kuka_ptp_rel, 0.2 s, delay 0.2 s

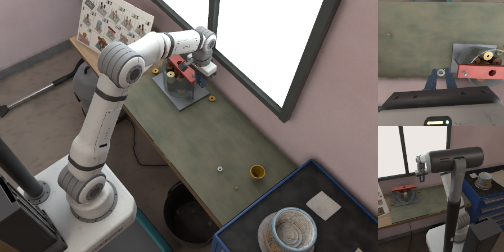R joints -8 30 89 0 61 6, 628 81 232, 0 0 -100, -3 100 0, 20. Torso joints 529. Base. Camera 8 -555 1285, 36 41 -84, 75 -66 0

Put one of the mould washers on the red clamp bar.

PTP_REL {A1 -1.59, A2 1.81, A3 -2.74, A4 0.01, A5 0.91, A6 1.59}
GRIP(17.4)
